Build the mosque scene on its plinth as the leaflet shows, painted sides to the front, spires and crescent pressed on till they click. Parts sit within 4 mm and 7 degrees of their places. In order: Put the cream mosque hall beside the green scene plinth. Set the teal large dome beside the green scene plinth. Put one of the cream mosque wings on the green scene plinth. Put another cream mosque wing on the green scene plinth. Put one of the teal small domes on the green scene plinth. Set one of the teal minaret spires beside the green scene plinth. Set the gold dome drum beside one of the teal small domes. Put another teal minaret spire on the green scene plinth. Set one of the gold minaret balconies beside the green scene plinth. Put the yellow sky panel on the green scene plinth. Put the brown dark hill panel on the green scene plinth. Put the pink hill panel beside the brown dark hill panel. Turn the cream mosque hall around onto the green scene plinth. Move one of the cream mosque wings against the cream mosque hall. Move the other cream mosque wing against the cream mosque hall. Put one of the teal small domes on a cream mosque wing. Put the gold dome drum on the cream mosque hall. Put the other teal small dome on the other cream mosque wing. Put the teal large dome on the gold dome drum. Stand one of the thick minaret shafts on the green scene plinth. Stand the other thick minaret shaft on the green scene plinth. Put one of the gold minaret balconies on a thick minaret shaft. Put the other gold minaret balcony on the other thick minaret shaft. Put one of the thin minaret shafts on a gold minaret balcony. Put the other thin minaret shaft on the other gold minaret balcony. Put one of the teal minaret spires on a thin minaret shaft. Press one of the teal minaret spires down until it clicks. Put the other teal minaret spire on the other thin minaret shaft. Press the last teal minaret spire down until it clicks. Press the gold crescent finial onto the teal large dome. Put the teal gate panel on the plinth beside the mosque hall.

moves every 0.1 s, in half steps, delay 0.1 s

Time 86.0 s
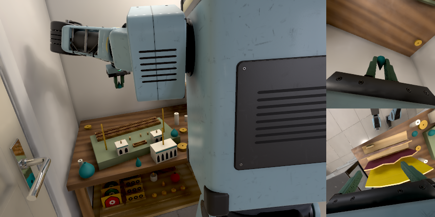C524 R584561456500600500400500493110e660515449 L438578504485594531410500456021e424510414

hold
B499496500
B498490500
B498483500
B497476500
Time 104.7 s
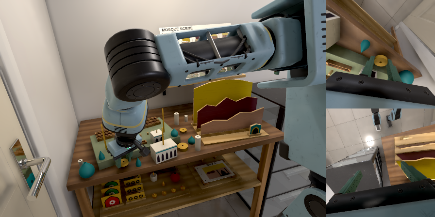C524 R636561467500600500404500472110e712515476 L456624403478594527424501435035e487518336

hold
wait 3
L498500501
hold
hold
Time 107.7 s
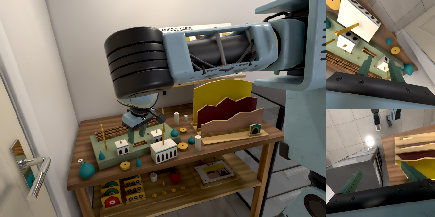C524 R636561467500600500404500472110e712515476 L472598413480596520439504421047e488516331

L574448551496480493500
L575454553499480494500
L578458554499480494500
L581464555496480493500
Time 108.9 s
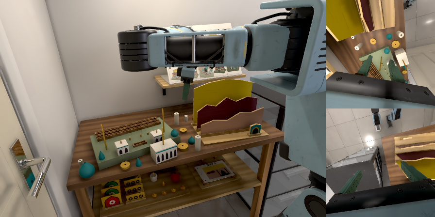C524 R636561467500600500404500472110e712515476 L524573449489599507481504402047e486516384

L584476557499480494500e536486594
L584480557498480492500e541484591
L585480559498480492500
L585486559498480492500
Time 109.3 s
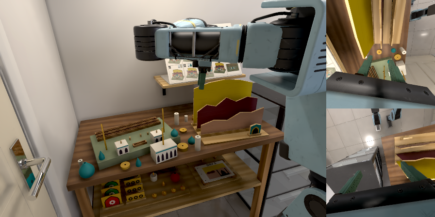C524 R636561467500600500404500472110e712516476 L543568461493600504496504400047e495513405

L585486559499482494484
L582492556499482494500
L576496550499482494500
L561496543499486494500
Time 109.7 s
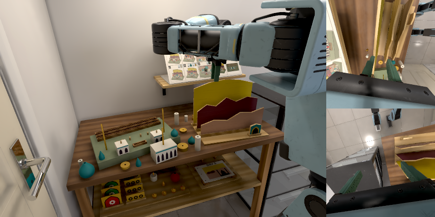C524 R636561467500600500404500472110e712515476 L561566473497600501511502401031e507513421

L544498531500490496500
L525500516
hold
hold
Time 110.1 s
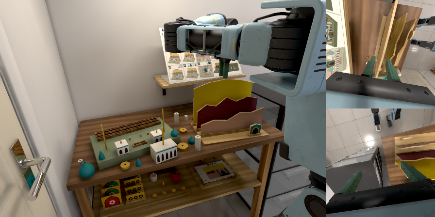C524 R636561467500600500404500472110e712515476 L569565479500600501517501401031e512513426

hold
L503518496
L505538493
L503548494
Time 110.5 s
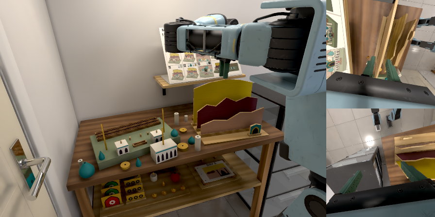C524 R636561467500600500404500472110e712516476 L570568478500600501517501401031e512515426

L501548497
L499542498
L499532498e502508499
L500518500
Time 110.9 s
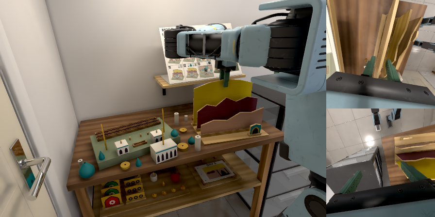C524 R636561467500600500404500472110e712515476 L570578478500600501517501401031e512519425

L501508502
L500506500
hold
L500500500499500498470
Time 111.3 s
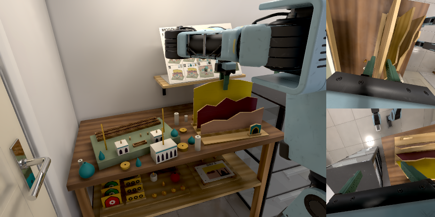C524 R636561467500600500404500472110e712515476 L570579478500600501517501401031e512520425

hold
hold
hold
hold
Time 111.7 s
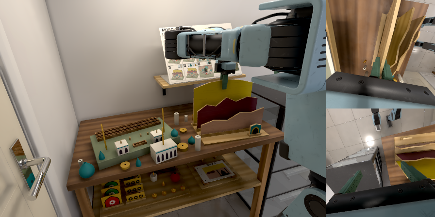C524 R636561467500600500404500472110e712515476 L570579478501600501517501401006e512520425

hold
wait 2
L500478500
L495456498
L469444496500498500500
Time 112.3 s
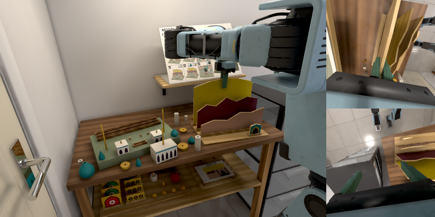C524 R636561467500600500404500472110e712515476 L570575478500600501517501401006e512518425

L437446492500494500500
L416454490500494500500
L405464487500494500500
L401470489500494500500
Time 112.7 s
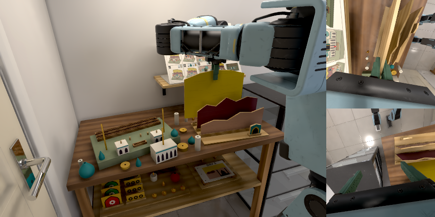C524 R636561467500600500404500472110e712515476 L553565476501600501521500402006e502513416

L401468489500492500500
L401468489500492500500
L399472488500494500500
L399474488500494500500
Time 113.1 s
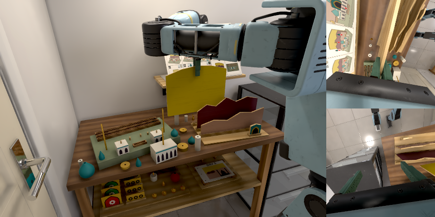C524 R636561467500600500404500472110e712515476 L534560473501600501525500403006e496512407

L399478488500492500500e476488454
L399482488500492500500e479490457
L399488488500494500500e482496462
L396492487500494500500e485500467
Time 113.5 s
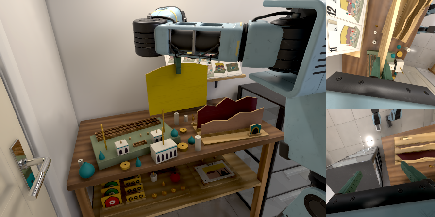C524 R636561467500600500404500472110e712515476 L509555470501600501530500405006e490510395

L396498487500492500500e488502473
L397502489501492502500e491502478
L396508487501494502500e493502483
L396512487500494500500
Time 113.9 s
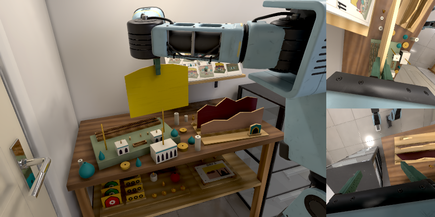C524 R636561467500600500404500472110e712516476 L486556468501600501535500406006e488511390

L399512488500492500500
L399516488500492500500
L400514490501494502500
L404516490501494502500
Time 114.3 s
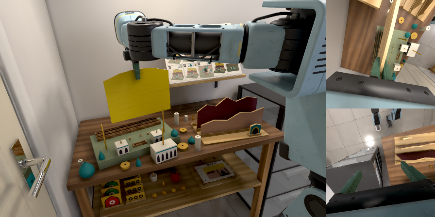C524 R636561467500600500404500472110e712515476 L464559465502600501540500408006e488512391

L413520489500494500500
L437526492500496500500
L462530497
L484520499499498503500
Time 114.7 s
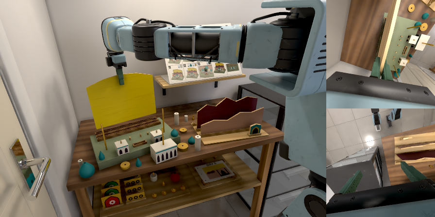C524 R636561467500600500404500472110e712515476 L450564463502600502543500410006e490513396

hold
L501498502
hold
hold
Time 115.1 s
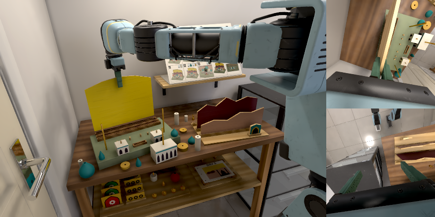C524 R636561467500600500404500472110e712515476 L449565463501600501544500410006e491514398

hold
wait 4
L503500501
L505504502
L506506503
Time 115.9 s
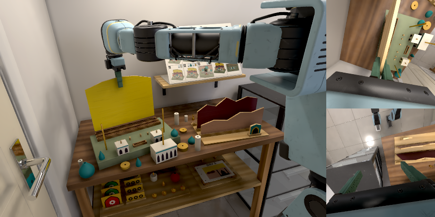C524 R636561467500600500404500472110e712515476 L449566463501600501543500410006e491514398

L506506503
L506506503
L504508500
L502508499
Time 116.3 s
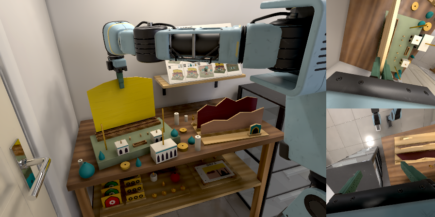C524 R636561467500600500404500472110e712515476 L450567464501600501544500410006e491515398

L500508500
L497506499
L495502498
hold
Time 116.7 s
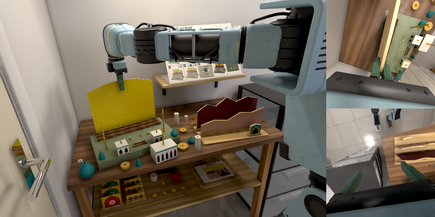C524 R636561467500600500404500472110e712515476 L450569464502600501544500410006e491516398

L499500498
L499504498
L499508498
L500510500
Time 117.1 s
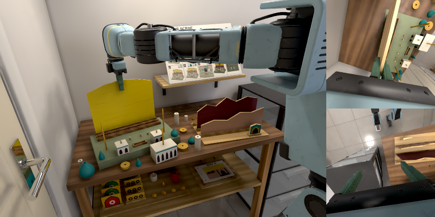C524 R636561467500600500404500472110e712515476 L450570464502600501543500410006e491516398

L501508502
L504506503499500503500
L505506502
L503504501499500503500
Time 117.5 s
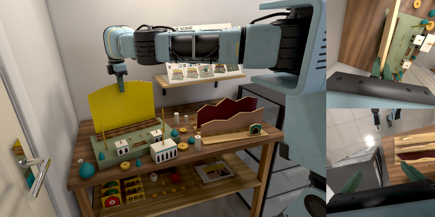C524 R636561467500600500404500472110e712515476 L450572464501600501543500410006e491517398

hold
L501500502
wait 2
L502502499500500500510
L500502500500500500507
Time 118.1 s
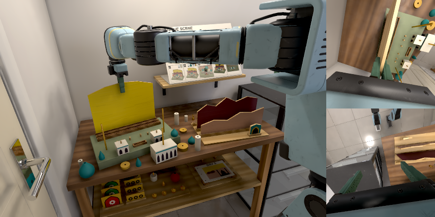C524 R636561467500600500404500472110e712515476 L451572464500600501543500410008e491517397

L500500500
hold
L500488500
L500462500
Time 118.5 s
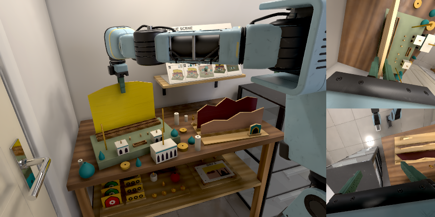C524 R636561467500600500404500472110e712515476 L451572464500600501543500410013e491517397

L500432500
L502408499
L512400501500502500500
L531404499500506500500
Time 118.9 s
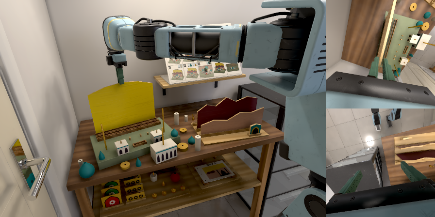C524 R636561467500600500404500472110e712515476 L451556464500600501543501410013e491509398

L555424501500506500500
L581456500500506500500
L599490500499506498500e485498463
L603516498499506498500
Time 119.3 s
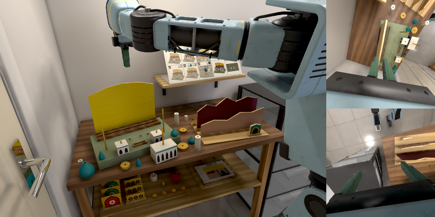C524 R636561467500600500404500472110e712515476 L465543464499600501539501408013e488506391

L602530501499506498500
L602540501499506498500
L602542501499506498500
L601542499499506498500
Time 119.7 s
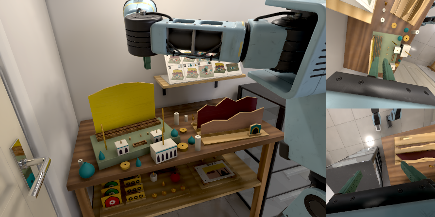C524 R636561467500600500404500472110e712515476 L487549464499600501535501406013e487509387

L602542501499508498500
L602540501499508498500e505506513
L600540501501506497500
L599538500502506499500
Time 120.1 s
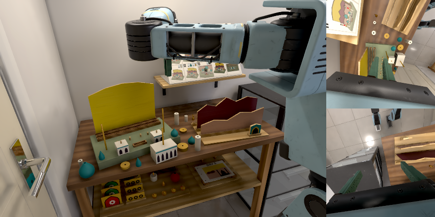C524 R636561467500600500404500472110e712515476 L509558464500600500530500405013e488511390

L601542499500506500500
L599540500499506498500
L600540501499506498500
L600540501500506500500
